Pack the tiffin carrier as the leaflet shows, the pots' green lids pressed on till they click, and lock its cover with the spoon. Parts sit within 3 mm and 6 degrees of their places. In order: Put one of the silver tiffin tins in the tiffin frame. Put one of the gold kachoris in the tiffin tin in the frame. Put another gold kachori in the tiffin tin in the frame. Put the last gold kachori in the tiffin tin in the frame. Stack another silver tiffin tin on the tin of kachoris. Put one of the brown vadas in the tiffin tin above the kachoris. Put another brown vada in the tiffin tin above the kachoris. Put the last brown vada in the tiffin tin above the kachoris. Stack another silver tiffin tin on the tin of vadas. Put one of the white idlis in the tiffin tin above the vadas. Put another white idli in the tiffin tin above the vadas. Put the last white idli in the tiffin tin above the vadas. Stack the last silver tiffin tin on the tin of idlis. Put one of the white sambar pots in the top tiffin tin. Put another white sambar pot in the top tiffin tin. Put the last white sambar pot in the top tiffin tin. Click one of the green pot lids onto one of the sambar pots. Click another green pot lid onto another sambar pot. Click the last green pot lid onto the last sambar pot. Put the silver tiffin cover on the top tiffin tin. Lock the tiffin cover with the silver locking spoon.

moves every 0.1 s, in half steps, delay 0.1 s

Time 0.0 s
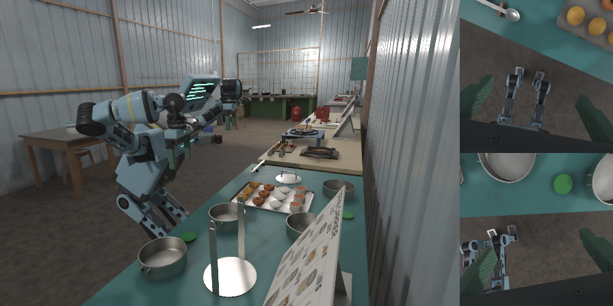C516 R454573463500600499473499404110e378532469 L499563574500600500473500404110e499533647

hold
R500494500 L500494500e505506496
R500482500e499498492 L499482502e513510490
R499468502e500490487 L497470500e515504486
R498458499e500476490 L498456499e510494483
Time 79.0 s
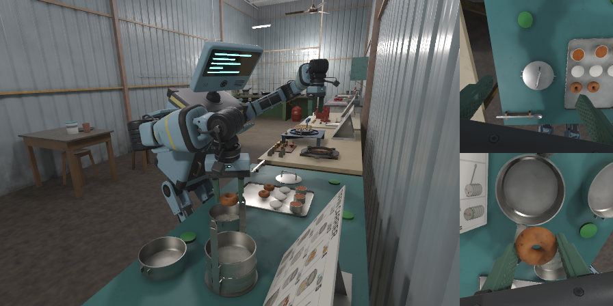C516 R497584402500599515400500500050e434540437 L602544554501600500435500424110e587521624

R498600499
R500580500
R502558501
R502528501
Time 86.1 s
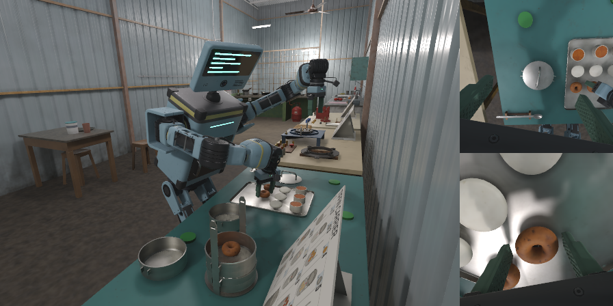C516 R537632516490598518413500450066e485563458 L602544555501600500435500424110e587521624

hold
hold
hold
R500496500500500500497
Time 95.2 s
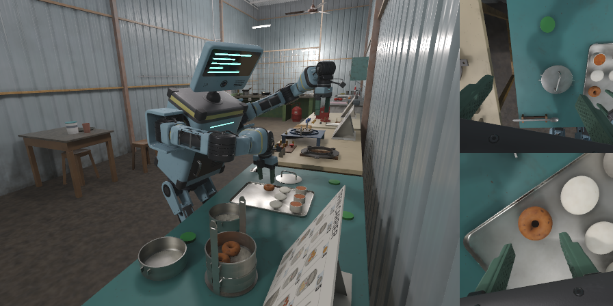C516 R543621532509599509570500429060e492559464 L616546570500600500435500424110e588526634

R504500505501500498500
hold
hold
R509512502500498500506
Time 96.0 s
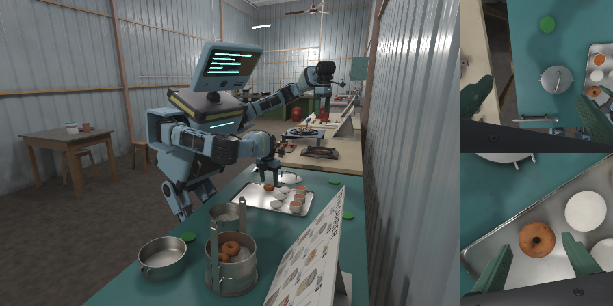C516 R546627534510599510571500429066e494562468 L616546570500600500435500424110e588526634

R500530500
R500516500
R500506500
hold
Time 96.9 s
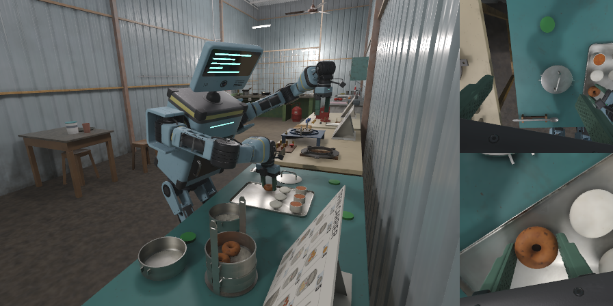C516 R546633534510599510571500429052e494566468 L616546570500600500435500424110e588526634

R501490498
R501474496500502500500
R494460478500506500500e488472479
R485452454500512500500e472468461
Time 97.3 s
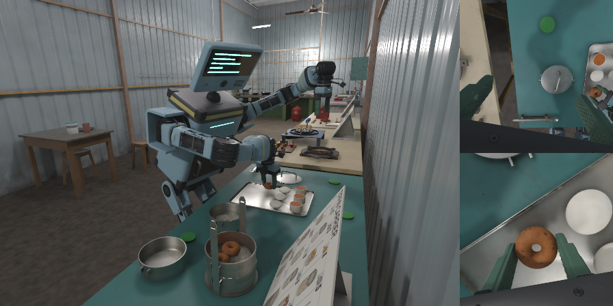C516 R546629533510599510570500428051e494565468 L616546570500600500435500424110e588526634

R479450427500518500500e453466445
R474454411502524501500e441468439
R473456405502526501500
R475456404500526500500
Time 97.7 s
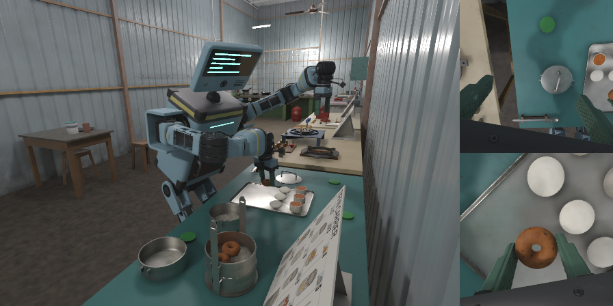C516 R541619516511599509558500419051e485558457 L616546570500600500435500424110e588526634

R473458402500524500500
R473460402499524502500
R473458402499526502500e430474463
R473458402500526500500e431474469
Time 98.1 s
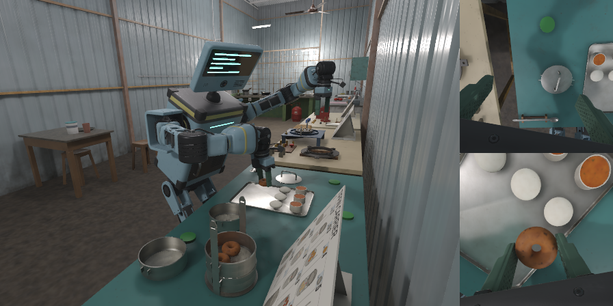C516 R535609495513599506542500409051e469553446 L616546570500600500435500424110e588526634

R473458402500526500500e429478472 Le498494503
R473458402500526500500e436482479
R475458404500524500500e438480483
R473462402500524500500
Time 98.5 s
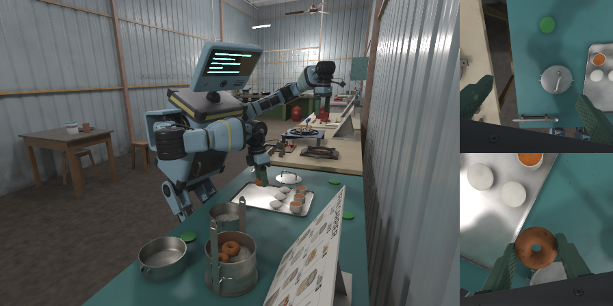C516 R529600473514599504523501403051e453548439 L616546570500600500435500424110e587525634

R474458401499526502500
R473458402499526502500
R473456402500526500500
R473458402500526500500e462486497
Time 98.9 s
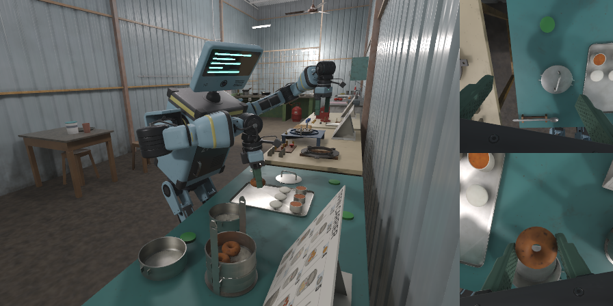C516 R523591451514599501504501400051e441545437 L616546570500600500435500424110e587525634

R474458401500526500500e468484499
R474458401497526500500e477484500
R476458402497526500500e482484501
R474458401500526500500e489482502
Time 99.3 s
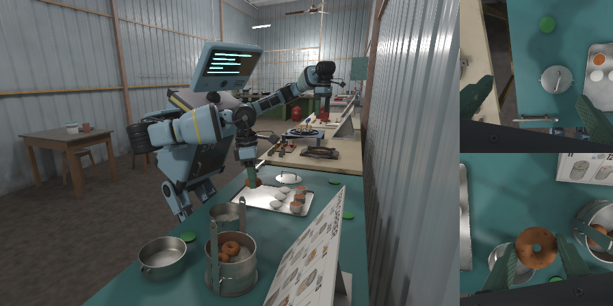C516 R516582430514599498484500401051e434542437 L616546570500600500435500424110e587525634

R471458401500526500500
R473456402498524499500
R474468401499524502500
R476480402499526502500
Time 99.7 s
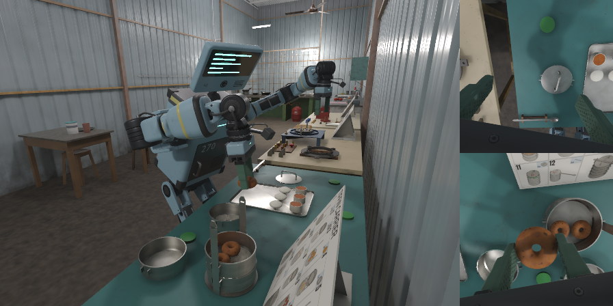C516 R510573408513599496465501406051e433539437 L616546570500600500435500424110e587525634

R479504414498524499500
R483536430498518499500
R489568452497512500500e500522497
R495594474497506500500e489534494
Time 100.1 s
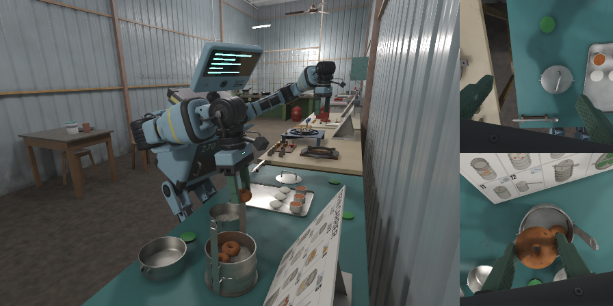C516 R505577391512599494451501413051e437539437 L616546570500600500435500424110e587525634

R497606490500502500500e488540493
R500610497500502500500
R502592501
R502570501
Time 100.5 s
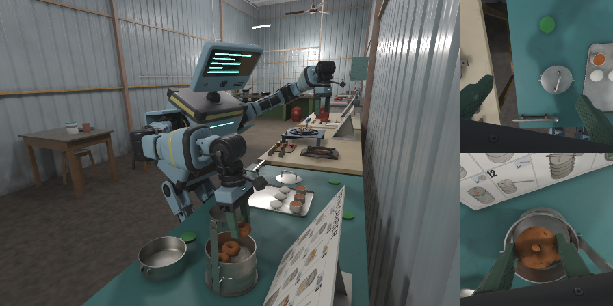C516 R504599388512599493449500414051e435547436 L616546570500600500435500424110e587525634

R500538500 L500500500
R500516500
hold
hold
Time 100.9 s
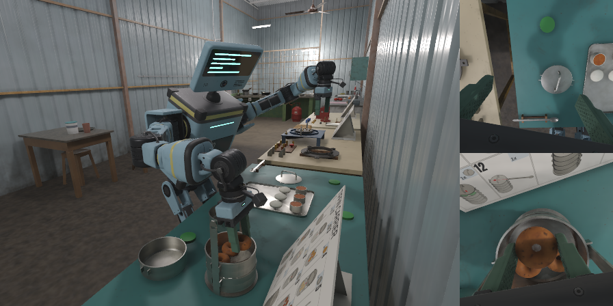C516 R504607388512599493449500414051e434552436 L616546570500600500435500424110e587525634

hold
R500518500
R500538500
R500552500
R502552501
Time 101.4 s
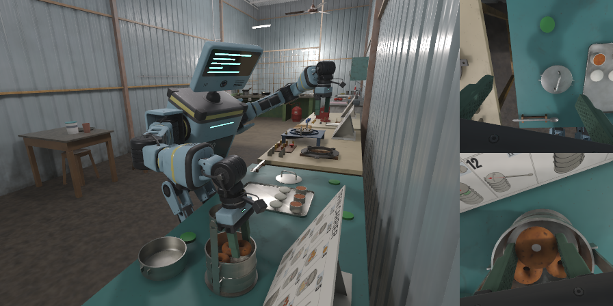C516 R504612388512599493449500414051e435554436 L616546570500600500435500424110e587525634

R502544501
R500532500
R500518500
hold
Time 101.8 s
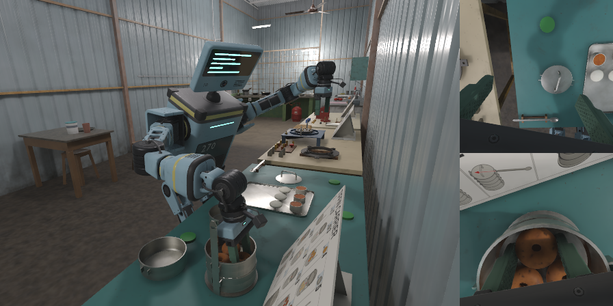C516 R504621389512599493449500414051e435558436 L616546570500600500435500424110e587525634

hold
R500500500500500500509
hold
hold
hold
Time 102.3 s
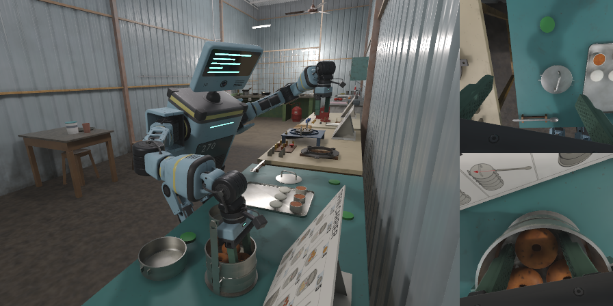C516 R505621389512599493449500414060e435558436 L616546570500600500435500424110e587525634

R500496500
R500474500
R498448499e497472498
R494428501500498500500e491464498
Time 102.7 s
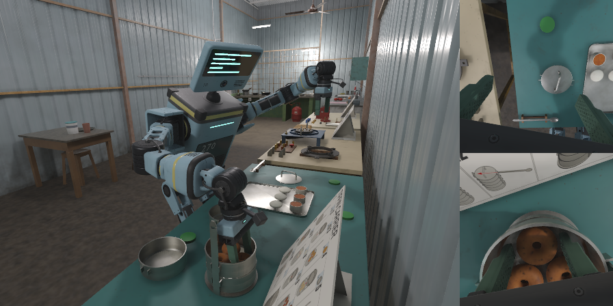C516 R505617388512599493449500414060e435558436 L616546570500600500435500424110e587525634

R486422509500492500500e478466499
R463432522502480501500
R438450539502468504500
R421466549502458504500
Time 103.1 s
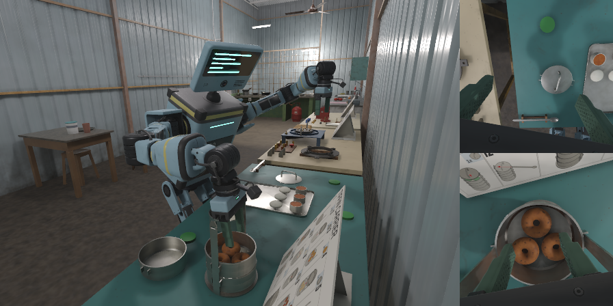C516 R499602392512599495458500409060e429550436 L616546570500600500435500424110e587525634

R412482554502452504500
R408492556502450504500
R411496559502450504500
R421498563502450504500
